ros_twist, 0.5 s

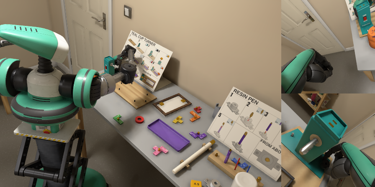R 676 -209 34, 2 1 -100, 47 88 2, 5, tips 7 34 125, 27 63 126, 6 45 70, -10 42 61, -21 41 55. L 461 152 184, 1 0 -100, -98 21 -1, 0, tips 14 -44 124, 21 -54 126, 4 -53 125, -13 -51 122, -27 -53 109. Base. Camera -924 -569 1068, 79 8 -61, 15 -99 6

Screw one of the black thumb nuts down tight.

right_twist: {linear: {x: 0.000, y: 0.000, z: 0.000}, angular: {x: 0.00, y: 0.00, z: 0.00}}
right_gripper: {position: 0.000}
right_thumb: {thumb_x: 0.008, thumb_y: 0.003, thumb_z: -0.005}
right_index: {index_x: -0.008, index_y: 0.001, index_z: 0.000}
right_middle: {middle_x: 0.000, middle_y: 0.000, middle_z: 0.000}
right_ring: {ring_x: 0.000, ring_y: 0.000, ring_z: 0.000}
right_little: {little_x: 0.000, little_y: 0.000, little_z: 0.000}
left_twist: {linear: {x: 0.000, y: 0.000, z: 0.000}, angular: {x: 0.00, y: 0.00, z: 0.00}}
left_gripper: {position: 0.000}
left_thumb: {thumb_x: 0.000, thumb_y: 0.000, thumb_z: 0.000}
left_index: {index_x: 0.000, index_y: 0.000, index_z: 0.000}
left_middle: {middle_x: 0.000, middle_y: 0.000, middle_z: 0.000}
left_ring: {ring_x: 0.000, ring_y: 0.000, ring_z: 0.000}
left_little: {little_x: 0.000, little_y: 0.000, little_z: 0.000}
cmd_vel: {linear: {x: 0.000, y: 0.000}, angular: {z: 0.000}}
